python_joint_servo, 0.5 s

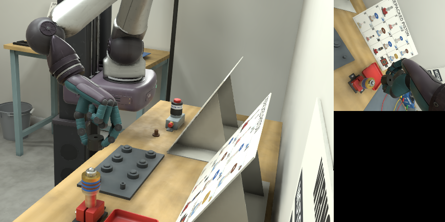R joints 64 39 -46 96 74 76 -151, 128 -496 200, 6 -32 -95, 99 13 2, 27, tips 16 25 124, 24 67 125, 6 66 125, -10 43 56, -22 42 51. Torso joints 752. Base. Camera 354 -1195 536, -11 93 -34, 99 15 8
arm.servo_j([1.115, 0.681, -0.803, 1.672, 1.285, 1.334, -2.627])
arm.gripper.move(0.027)
arm.move_thumb(0.016, 0.025, 0.124)
arm.move_index(0.024, 0.067, 0.125)
arm.move_middle(0.006, 0.066, 0.125)
arm.move_ring(-0.010, 0.043, 0.056)
arm.move_little(-0.022, 0.042, 0.051)
torso.move(0.752)
base.move(0.000, 0.000, 0.000)

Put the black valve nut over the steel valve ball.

arm.servo_j([1.164, 0.752, -0.760, 1.681, 1.335, 1.307, -2.710])
arm.gripper.move(0.012)
arm.move_thumb(0.016, 0.044, 0.119)
arm.move_index(0.022, 0.058, 0.123)
arm.move_middle(0.006, 0.057, 0.122)
arm.move_little(-0.021, 0.041, 0.052)
